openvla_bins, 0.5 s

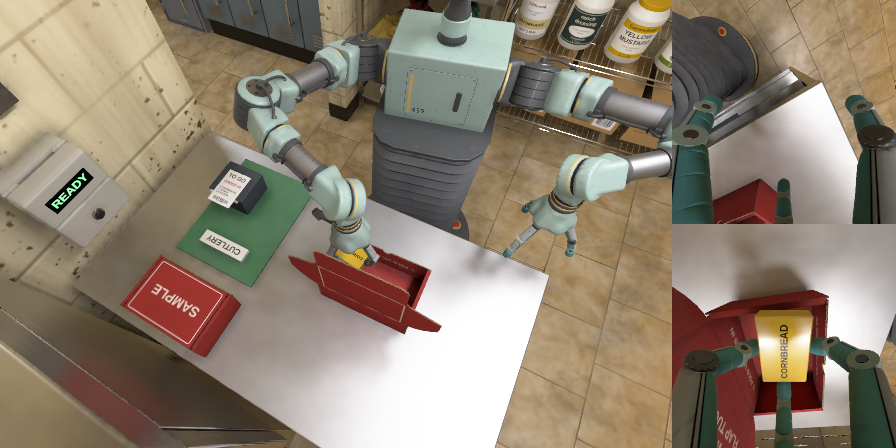R 46 75 932, 14 52 85, 90 -42 11, 58, tips 0 -38 146, 34 19 146, -31 18 146. L 480 32 922, 6 51 86, 86 41 -30, 142, tips 0 82 147, 71 -41 147, -71 -41 147. Base. Camera 985, -7 -48 -88

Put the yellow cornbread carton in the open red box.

173 169 132 125 119 110 79 128 128 128 128 128 128 128 128 128 128 128 128 128 128 128 255 128 128 128 128 128 128 128 128 128 128 128 128
